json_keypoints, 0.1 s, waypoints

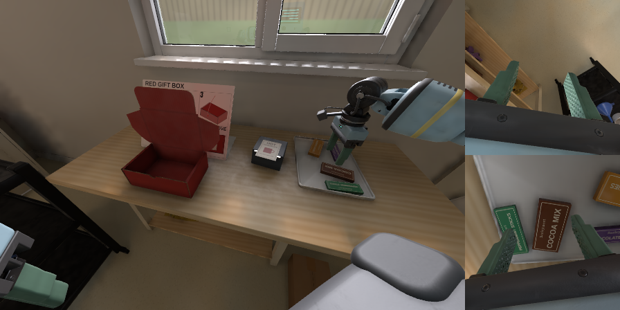R 459 -538 100, -1 0 -100, 85 -52 -1, 73. L 349 169 202, 0 0 -100, 0 100 0, 60. Base. Head -25 39. Camera 227 -36 439, 70 -33 -63, -42 -91 0
{"right": {"points": [459.8, -538.0, 220.2, 419.4, -513.7, 100.5, 498.4, -562.2, 99.9]}, "left": {"points": [348.6, 169.6, 321.7, 348.7, 209.7, 201.6, 348.7, 129.2, 201.7]}, "base": [0.0, 0.0, 0.000], "head": [-0.437, 0.682]}

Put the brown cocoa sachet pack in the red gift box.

{"right": {"points": [455.7, -572.6, 200.8, 421.0, -541.3, 81.0, 489.1, -604.2, 80.7]}, "left": {"points": [349.7, 169.4, 321.7, 349.6, 209.6, 201.7, 349.7, 129.1, 201.7]}, "head": [-0.431, 0.682]}
